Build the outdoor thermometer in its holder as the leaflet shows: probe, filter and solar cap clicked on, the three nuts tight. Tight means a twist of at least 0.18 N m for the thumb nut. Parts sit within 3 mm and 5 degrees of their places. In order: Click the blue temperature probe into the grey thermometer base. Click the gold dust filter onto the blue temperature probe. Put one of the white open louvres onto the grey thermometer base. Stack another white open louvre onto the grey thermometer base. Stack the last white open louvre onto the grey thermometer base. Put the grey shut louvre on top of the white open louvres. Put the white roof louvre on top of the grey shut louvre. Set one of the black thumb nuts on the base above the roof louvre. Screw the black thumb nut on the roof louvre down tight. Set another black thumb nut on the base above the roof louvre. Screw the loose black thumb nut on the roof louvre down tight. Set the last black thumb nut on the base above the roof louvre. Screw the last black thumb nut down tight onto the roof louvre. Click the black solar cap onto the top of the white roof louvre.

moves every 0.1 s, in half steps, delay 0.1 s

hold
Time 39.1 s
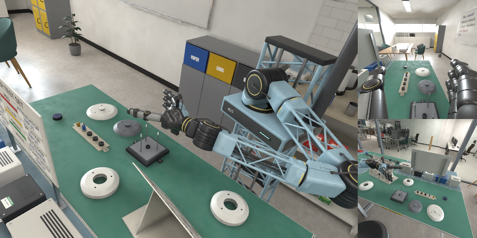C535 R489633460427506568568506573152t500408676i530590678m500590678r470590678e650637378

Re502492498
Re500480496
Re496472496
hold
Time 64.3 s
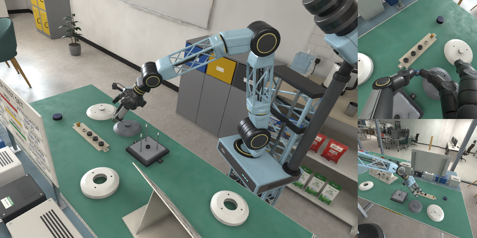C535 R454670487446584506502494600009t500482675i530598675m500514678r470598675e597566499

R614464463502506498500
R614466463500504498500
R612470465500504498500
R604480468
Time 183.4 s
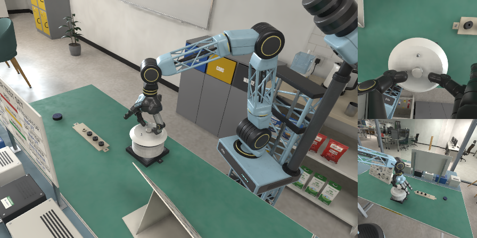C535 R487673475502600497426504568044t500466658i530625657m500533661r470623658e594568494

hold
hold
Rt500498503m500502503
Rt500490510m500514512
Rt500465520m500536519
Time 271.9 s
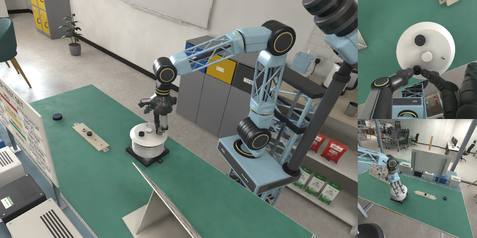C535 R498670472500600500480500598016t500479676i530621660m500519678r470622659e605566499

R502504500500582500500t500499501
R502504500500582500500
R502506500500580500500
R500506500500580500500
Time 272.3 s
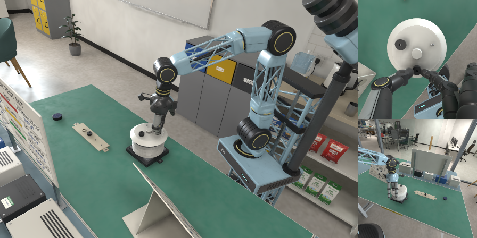C535 R499670472499600500540500592016t500479676i530621660m500518678r470622659e606566499

R500504500500582500500
R500504500500566498500
R500506500500534498500
hold
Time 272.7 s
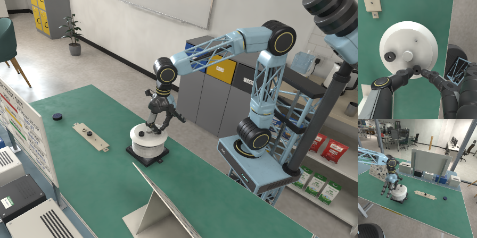C535 R499671472500600500575500566016t500479676i530621660m500519678r470622659e606566499

hold
Rt500500501
R500502500
R500494500
R500492500500486500500
R500494502500454500500m500499500
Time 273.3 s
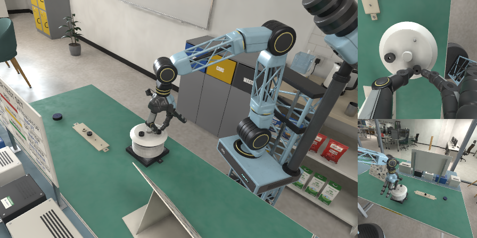C535 R499670472500600500575500567016t500479677i530621660m500518678r470622659e606566499

R500498502502430500500t500501499m500501500
R498500500502422500500
R498500500500422500500
R500500500500422500500
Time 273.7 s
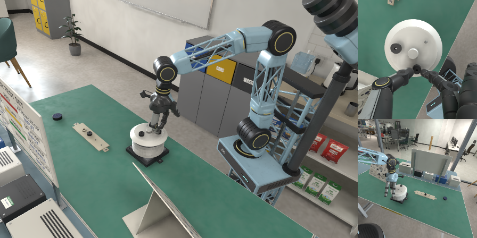C535 R499669472500600501532499595015t500479676i530621660m500518678r470622659e606566499

R500500500500420500500
R500500500500420500500
R498500500500422500500
R500500500500422500500
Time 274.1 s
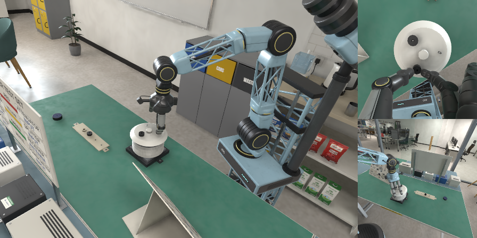C535 R498669472500600500472500596015t500480676i530621660m500518678r470622659e606566499

R500500498502422500500
R500500500502422500500
R500500500500420498500
R500500500500420498500
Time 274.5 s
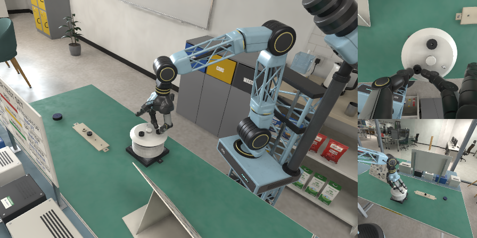C535 R498669472500600501422499563015t500480676i530621660m500518678r470622659e606566499

R498500500500422500500
R500500500500422500500
R500500500500422500500
R500500498500422500500
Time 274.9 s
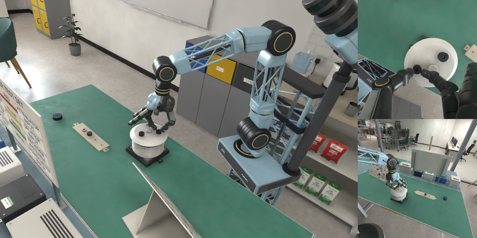C535 R498669472500600500400500507015t500480676i530621660m500518678r470622659e606566499

R500500498500422500500
R500500500500420500500
R500500500502420500500
R502500500502422500500
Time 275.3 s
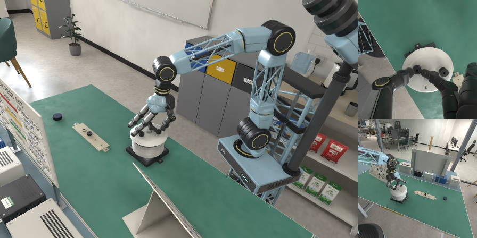C535 R498669472500600500414500449015t500480676i530621660m500518678r470622659e606566499

R500500500500422500500
R500500500500422500500
R500500500500422500500
R502500500502422500500
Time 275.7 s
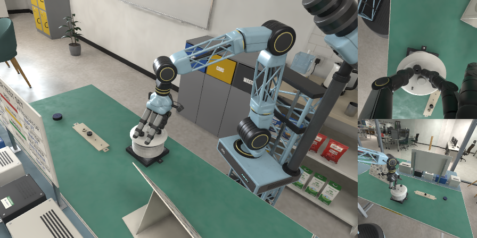C535 R498669472500600500458500409015t500480676i530621660m500518678r470622659e606566500

R502500500502420500500
R500500500500420498500
R500500500500422498500
R500500500500422500500
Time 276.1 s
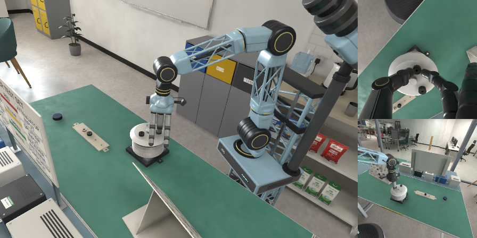C535 R499669472500600500518500402015t500480676i530621660m500518678r470622659e606566500

R502500500500422500500
R502500502500422500500
R500500502500422500500
R500498500502422500500
